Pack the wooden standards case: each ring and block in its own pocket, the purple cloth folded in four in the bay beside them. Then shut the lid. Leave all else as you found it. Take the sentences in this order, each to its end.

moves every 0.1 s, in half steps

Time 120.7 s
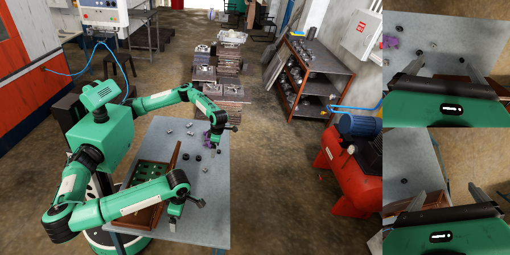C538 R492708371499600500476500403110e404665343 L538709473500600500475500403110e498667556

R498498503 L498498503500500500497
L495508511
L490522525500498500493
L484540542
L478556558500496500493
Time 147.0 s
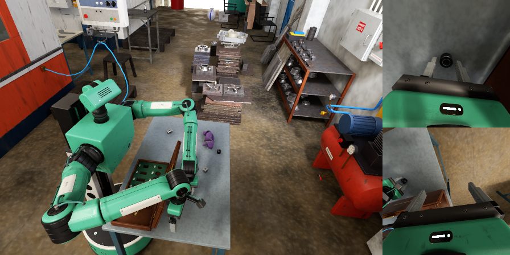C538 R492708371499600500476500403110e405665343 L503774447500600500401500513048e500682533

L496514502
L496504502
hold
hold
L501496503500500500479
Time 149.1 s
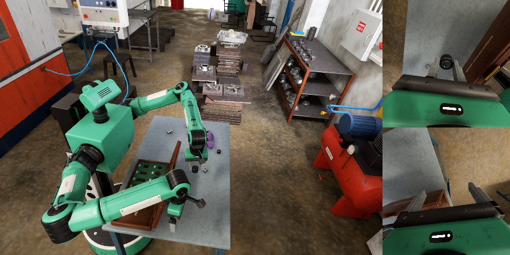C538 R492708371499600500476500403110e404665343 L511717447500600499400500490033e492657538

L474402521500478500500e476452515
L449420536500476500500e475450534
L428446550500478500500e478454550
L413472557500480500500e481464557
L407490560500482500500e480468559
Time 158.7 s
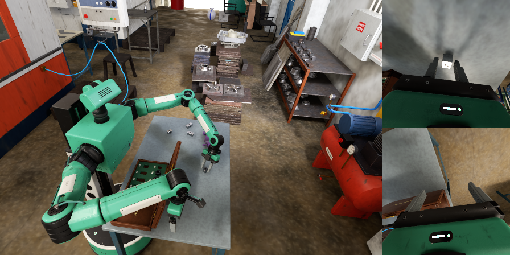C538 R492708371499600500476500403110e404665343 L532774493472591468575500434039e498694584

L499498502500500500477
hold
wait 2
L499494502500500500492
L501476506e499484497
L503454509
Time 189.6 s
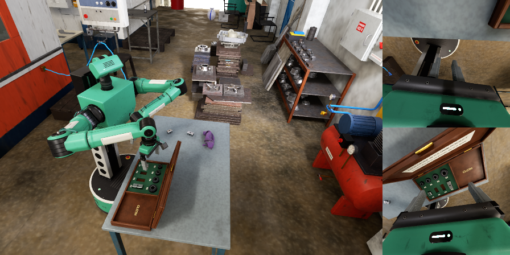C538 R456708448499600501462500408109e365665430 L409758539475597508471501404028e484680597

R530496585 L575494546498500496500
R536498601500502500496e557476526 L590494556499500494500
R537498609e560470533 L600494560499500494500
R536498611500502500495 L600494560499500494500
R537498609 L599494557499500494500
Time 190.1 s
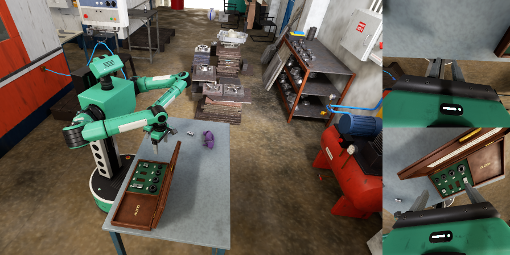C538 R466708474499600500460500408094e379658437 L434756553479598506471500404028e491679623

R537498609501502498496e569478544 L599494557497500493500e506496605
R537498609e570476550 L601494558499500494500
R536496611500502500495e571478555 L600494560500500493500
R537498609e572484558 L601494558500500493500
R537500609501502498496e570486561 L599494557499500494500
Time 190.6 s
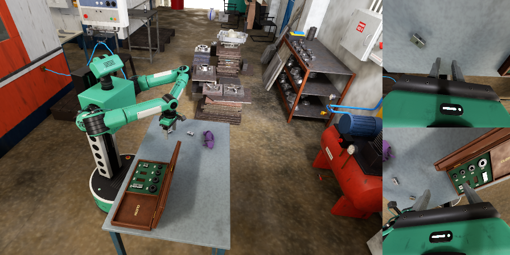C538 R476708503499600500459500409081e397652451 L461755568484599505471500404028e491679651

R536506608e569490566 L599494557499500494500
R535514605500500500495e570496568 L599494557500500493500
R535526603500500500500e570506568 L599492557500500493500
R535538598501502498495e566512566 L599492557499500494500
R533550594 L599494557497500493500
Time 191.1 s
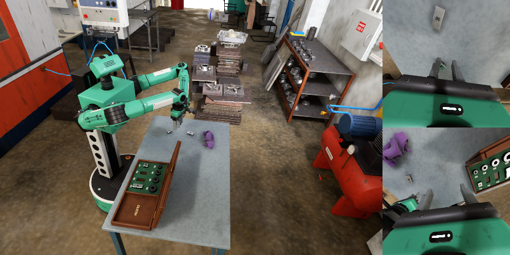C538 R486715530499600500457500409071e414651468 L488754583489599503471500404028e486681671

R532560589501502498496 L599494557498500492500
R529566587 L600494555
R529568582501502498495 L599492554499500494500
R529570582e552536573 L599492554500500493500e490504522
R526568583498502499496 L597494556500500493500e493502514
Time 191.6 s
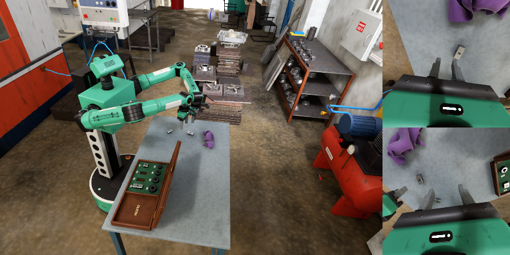C538 R495733553499600500456500410058e430659486 L515752598494600502471500404028e482684681

R526566583 L597492556500500493500e496506509
R529566582501502498495 L597492556499500494500e499508504
R529570582 L599492554499500494500e502506497
R529568582501502498496 L594492551499500494500
R527570581 L578492542500500493500
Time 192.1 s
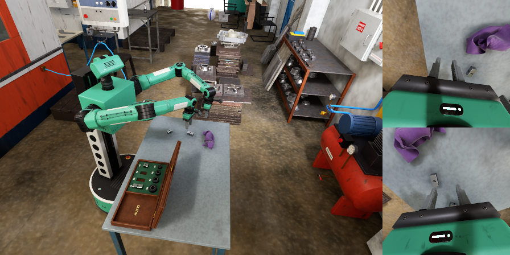C538 R504752576499600500455499411049e441672508 L541751613498600500471499404028e481686683

R526568576 L558494532
R518564553 L529496515
R508552527 L508496503499500497500
R502530508
hold
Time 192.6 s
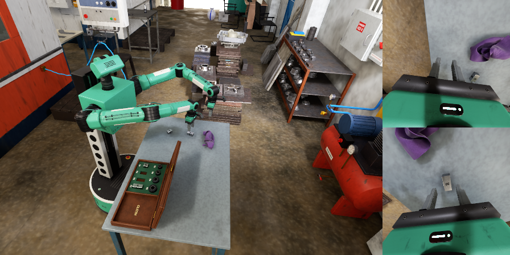C538 R507765586500600500455500411049e445684521 L547751616500600500471500404028e482686682

hold
hold
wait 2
R495496497 L495496497
L496496495
R495496497 L496496495
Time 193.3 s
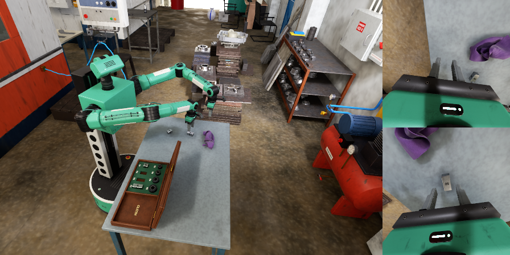C538 R507765586500600500455500411049e445684521 L547750616500600500471500404028e482686682

hold
hold
hold
R497520498
R497542498500500500491
R497552498
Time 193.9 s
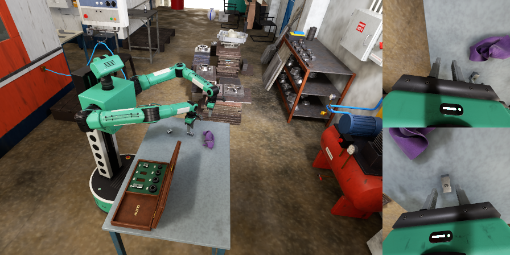C538 R507769585500600500455500411040e445687521 L547750616500600500471500404028e482686682

R498548496
R497532498
R498514499
R498502499
R498498499500500500497
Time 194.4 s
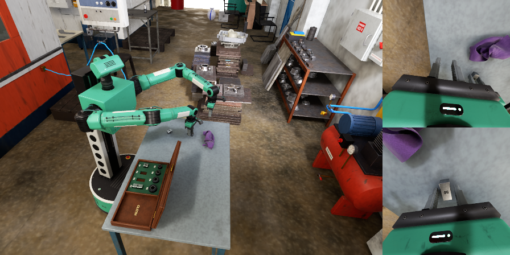C538 R507777585500600500455500411040e446691521 L547750616500600500471500404028e482686682

hold
R496498499500500500480
hold
hold
R498494499
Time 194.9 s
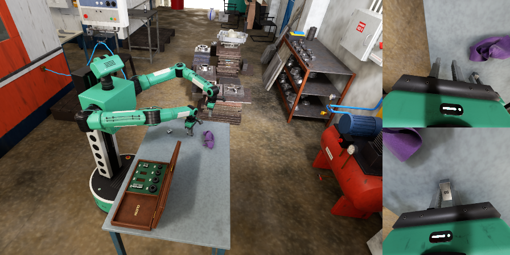C538 R507777585499600500455500411024e446691521 L547750616500600500471500404028e482686682

R498474499501500498492
R495446497
R485420483
R471412464500498500500
R454436436499494502500
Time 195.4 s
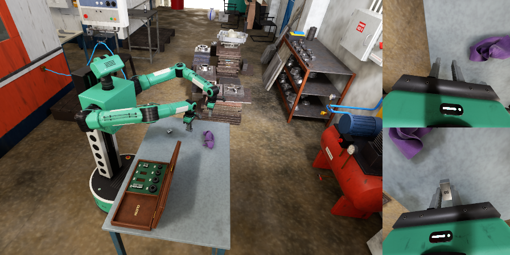C538 R503761580500600500456500410024e444682515 L547750616500600500471500404028e482686682

R441466415499492502500
R434488405500492500500
R430496403500492500500
R432498404499492502500
R432498404499492502500e459478407
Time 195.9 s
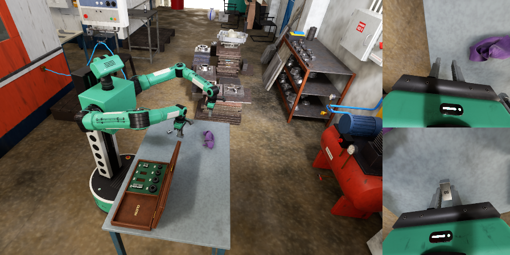C538 R486759556500600500463500407024e435672487 L547750616500600500471500404028e482686682

R432496404500492500500e452478410 L497498501
R432496404500492500500e448486409
R432498404501492503500e444492412
R432496404501492503500e437490414
R430498403499492502500e432494418
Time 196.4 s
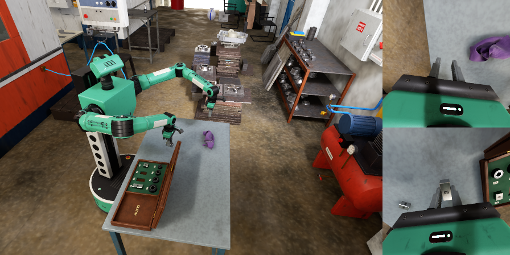C538 R469759531500600500470500405024e420667463 L547751616500600500471500404028e482686682

R432498404500494500500e427498422
R432496404500494500500
R432496404500492500500
R432498404497492501500
R434498405499492502500e405508436
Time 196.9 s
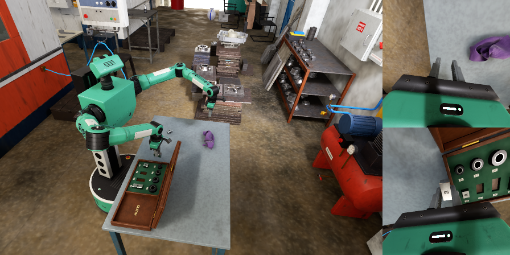C538 R451758506500600500476500403024e397667442 L547750616500600500471500404028e482686682

R434496405499492502500e399508442
R432496404500492500500e391518444
R431498405500492500500e384538444
R432498404499492502500e381558447
R434506405499492502500e384564458
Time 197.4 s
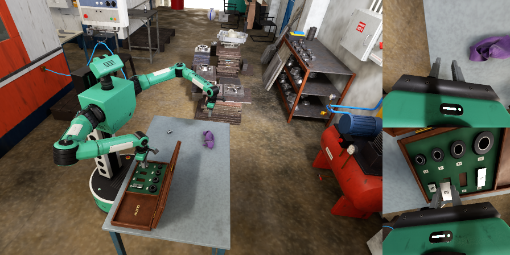C538 R434758481500600501484501401024e366675427 L546750615500600500471500404028e482686682

R438516413499492502500e393568469
R458532441
R480542469
R494530491
R498510499498500499500
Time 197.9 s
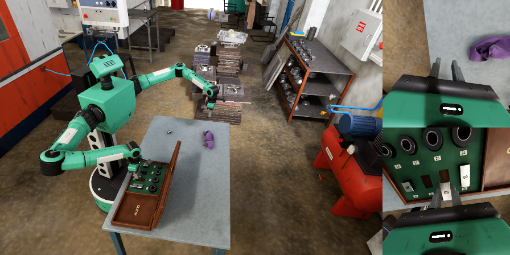C538 R426766470500600500486500401024e350686422 L547751615500600500471500404028e482686682

hold
R497496501
hold
hold
hold
R501498503
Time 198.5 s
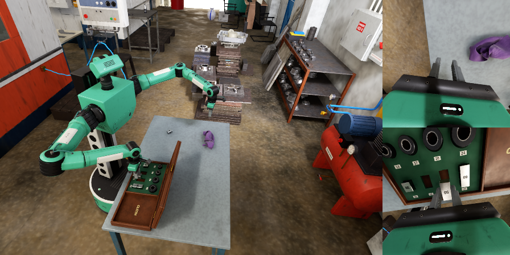C538 R426766470500600500486500401024e350687422 L547750615500600500471500404028e482686682

hold
hold
hold
R509508501
R517518499
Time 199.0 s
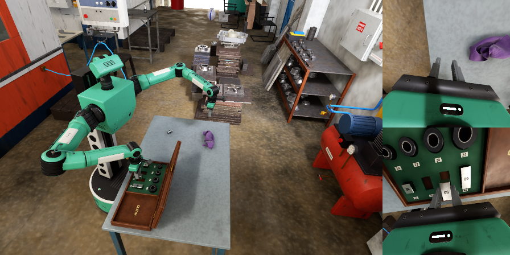C538 R428768470500600500486500401024e351687422 L546750615500600500471500404028e482686682

R517522499
R511518498
R506514499
R503510499
R500510500
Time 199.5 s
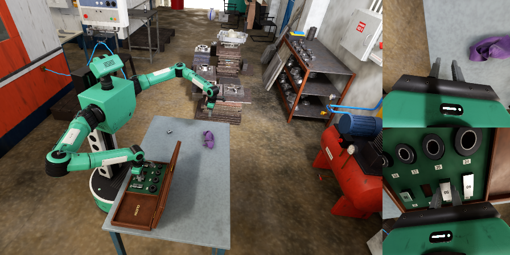C538 R430772470500600500486500401024e356688422 L546750615500600500471500404028e482686682

R500512500
R499510502
R499506502500500500510
R497504501500500500505
hold
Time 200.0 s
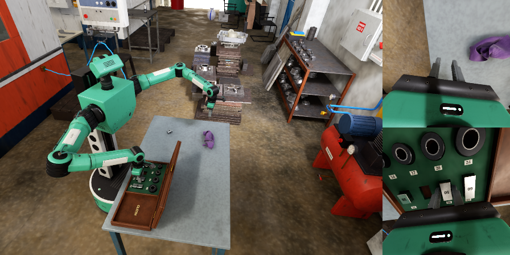C538 R430775470500600500487500401029e356689422 L546750616500600500471500404028e482686682

hold
R500498500
R500478500
R499452504
R503428521500496500500e506468506
R509424544500492500503e527460511
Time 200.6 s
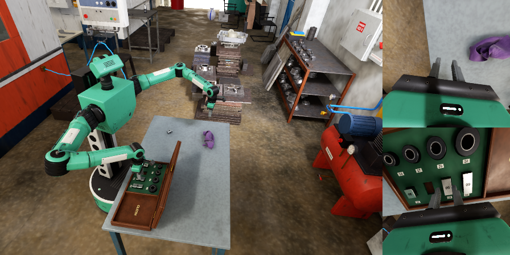C538 R431766471500600500487500401029e356685423 L546750615500600500471500404028e482686682

R519448573500486500500e561462517
R526480594500482500500e593470524
R530498607500480500500e608476529
R531500608500480500504e613476540
R530500607500480500500
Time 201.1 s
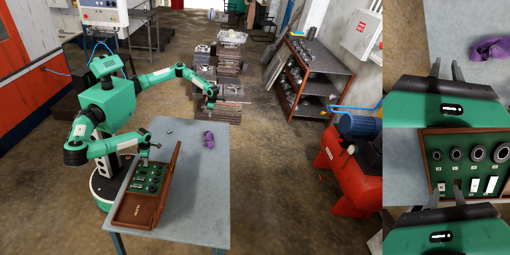C538 R438760495500600499503499400036e378677430 L547751615500600500471500404028e482686682

R529498608500480500500
R527498607503480499500
R528500605503480499503e599490564
R528500605501480498500
R528498605500482500500
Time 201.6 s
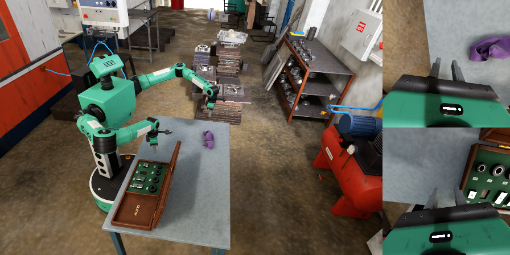C538 R446760523500600499521500402039e406673446 L547750616500600500471500404028e482686682

R528500605500482500500
R528500605501480498504e579502584
R528500605501480498500e572502587
R528498605503480499500e565504587
R528498605503480499500e561512589
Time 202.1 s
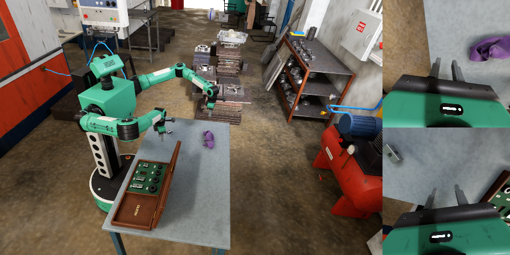C538 R455760552499600500538500408043e427674469 L547750616500600500471500404028e482686682

R527498603501480498503
R527498603500480500500
R527500603500482500500
R527500603501482498500
R526504597501482498500e530518592
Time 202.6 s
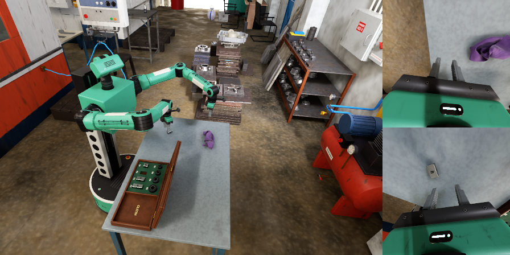C538 R463760580499600500554500416046e440678494 L547751616500600500471500404028e482686682

R517520572501486498500
R509532540501492498503
R503522514
hold
hold
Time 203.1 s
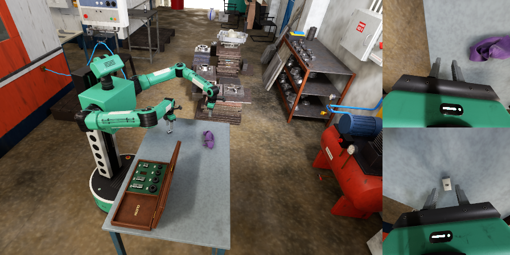C538 R466765590500600500560500420046e443682505 L547750615500600500471500404028e482686682

R498498499500500500503
R498500499500500500503
hold
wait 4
R497498498
hold
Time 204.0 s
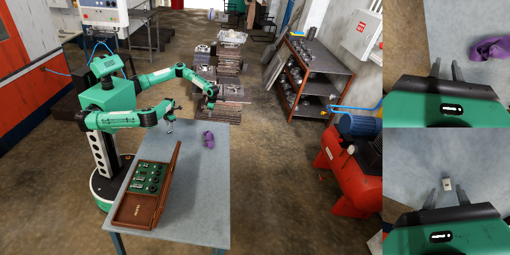C538 R466765590500600500560500420049e443682505 L547751616500600500471500404028e482686682

R497498498
hold
hold
R497520498500502500500
R495540497500504500491
R495550497
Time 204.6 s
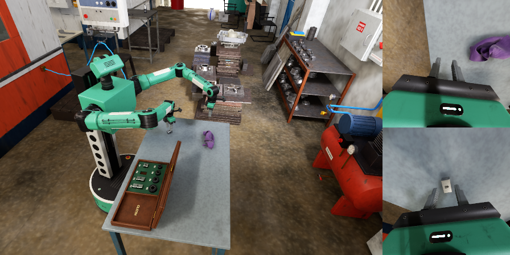C538 R465771590499600500559500419040e443685505 L547750616500600500471500404028e482686682

R499544497501500498495
R498530499
R498514499
hold
hold
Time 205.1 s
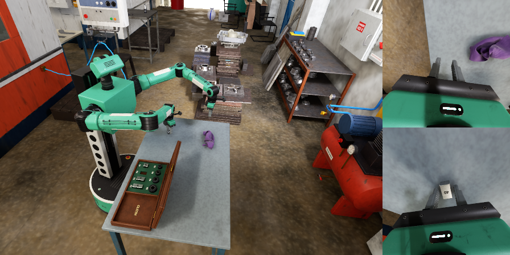C538 R465777590500600500559500419038e444689505 L547750616500600500471500404028e482686682

R497498501500500500479
hold
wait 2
R497494498500500500492
R497474498
R498450496
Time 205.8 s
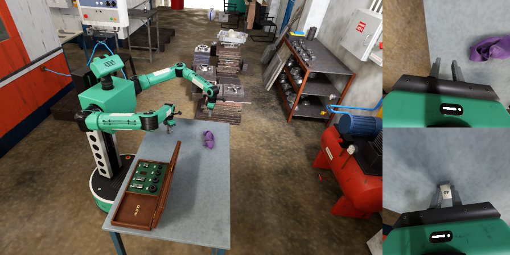C538 R465775590500600500559500419024e444688505 L547751616500600500471500404028e482686682

R492426483500504500500
R484414463500506500500e480442458
R474434432500514500500e474452434
R466466407500520500500e469472414
R462488395500522500500e463482405
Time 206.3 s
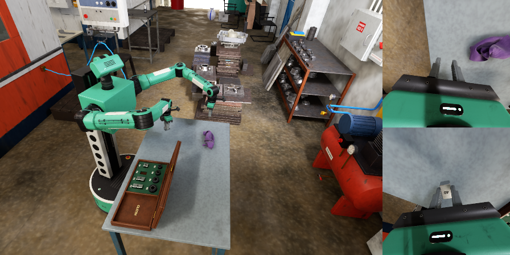C538 R461759577500600500551500414024e438676491 L547750616500600500471500404028e482686682

R461494392500522500500e457486406
R459498393499522502500e451488407
R459498393499522502500e444490407
R460496394500522500500e437490407
R460496394500522500500
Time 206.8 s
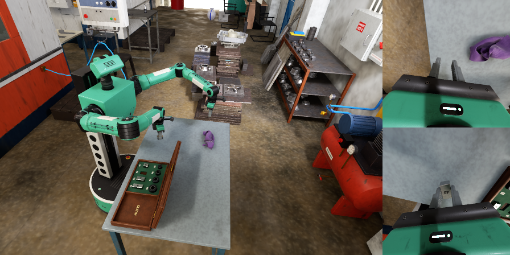C538 R451759549500600500532500405024e424672465 L547751616500600500471500404028e482686682

R461498392500522500500
R461498392499522502500
R460496394497522501500e414500420
R460496394498522499500e404502424
R460498394500522500500e398506429
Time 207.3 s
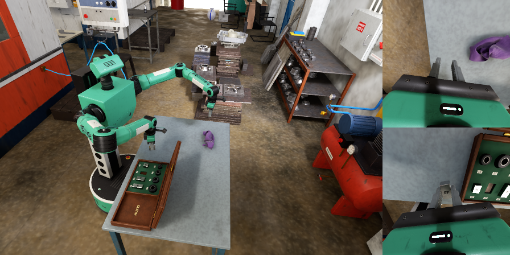C538 R441758521500600500513500401024e401673442 L547751616500600500471500404028e482686682

R460498394500522500500e394512436
R462496395499522502500e392514442
R462498395499522502500e387522446
R464506396500522500500e391528458
R465516404498520499500
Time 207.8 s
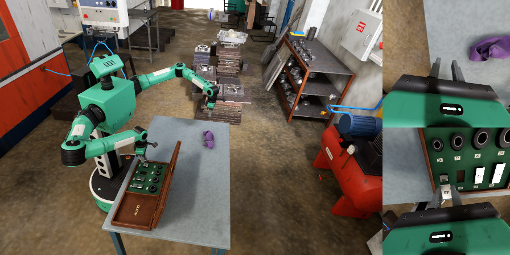C538 R431759493500600501492501400024e370678427 L547750616500600500471500404028e482686682

R476530436497512501500
R488542468
R497530491
hold
hold
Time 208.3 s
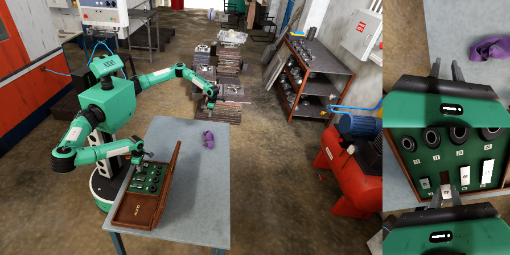C538 R427766484499600500487500401024e362683424 L547751615500600500471500404028e482686682

hold
hold
hold
R501498503
hold
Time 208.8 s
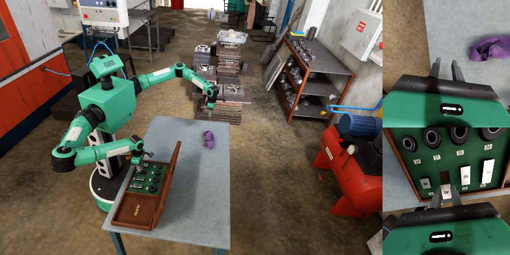C538 R428766484499600500487500401024e362683424 L547750615500600500471500404028e482686682

hold
hold
R511508498
R521518497
R520520499
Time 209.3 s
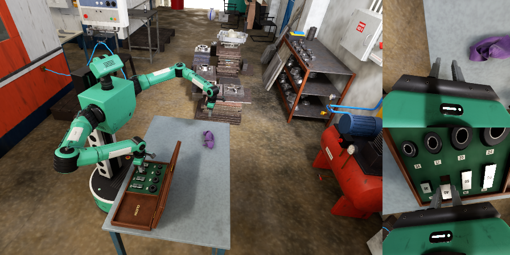C538 R431769484499600500487500401024e365684425 L547750615500600500471500404028e482686682

R511518498
R505514496
R503512499
R502512501
R500512500
